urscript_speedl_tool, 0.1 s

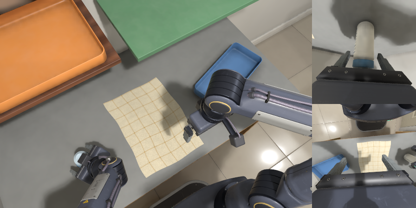R 135 641 216, 0 100 0, -85 0 -52, 110. L -263 822 162, -64 70 31, -44 0 -90, 84. Base. Camera 916, -1 91 41, 100 1 0

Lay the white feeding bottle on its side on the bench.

speedl(in_tool([0.000, 0.000, 0.000, 0.00, 0.00, 0.00]), a=5) # right
rq_move(0) # right
speedl(in_tool([0.003, 0.000, 0.002, 0.00, 0.00, 0.00]), a=5) # left
rq_move(153) # left
set_base([0.000, 0.000, 0.00])
